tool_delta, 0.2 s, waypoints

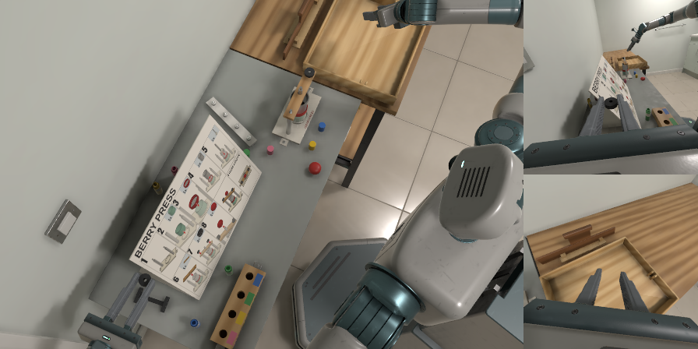R 349 1261 1010, -28 77 57, 90 0 44, 42. L -275 1186 180, 37 30 88, 92 0 -38, 29. Base. Camera 1434, 0 93 36, 100 0 0

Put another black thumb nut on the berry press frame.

R500500500500500500500 L524542547494501502472 B500500500
